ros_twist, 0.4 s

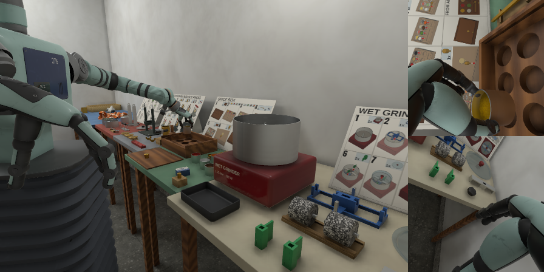R 310 -428 261, 0 0 -100, 100 0 0, 81, tips 13 -10 103, 18 89 104, 3 90 105. L 470 513 122, 10 36 -93, -96 28 1, 24, tips 13 -14 105, 13 -64 105, 5 -38 52. Base. Camera 445 -671 364, 10 97 -24, 99 -10 -2

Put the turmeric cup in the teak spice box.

right_twist: {linear: {x: 0.000, y: 0.000, z: 0.000}, angular: {x: 0.00, y: 0.00, z: 0.00}}
right_gripper: {position: 0.081}
right_thumb: {thumb_x: 0.000, thumb_y: 0.000, thumb_z: 0.000}
right_index: {index_x: 0.000, index_y: 0.000, index_z: 0.000}
right_middle: {middle_x: 0.000, middle_y: 0.000, middle_z: 0.000}
left_twist: {linear: {x: 0.017, y: 0.194, z: -0.036}, angular: {x: -0.01, y: -0.02, z: -0.17}}
left_gripper: {position: 0.009}
left_thumb: {thumb_x: 0.000, thumb_y: 0.000, thumb_z: 0.000}
left_index: {index_x: 0.000, index_y: 0.000, index_z: 0.000}
left_middle: {middle_x: 0.000, middle_y: 0.000, middle_z: 0.000}
cmd_vel: {linear: {x: 0.000, y: 0.000}, angular: {z: 0.000}}
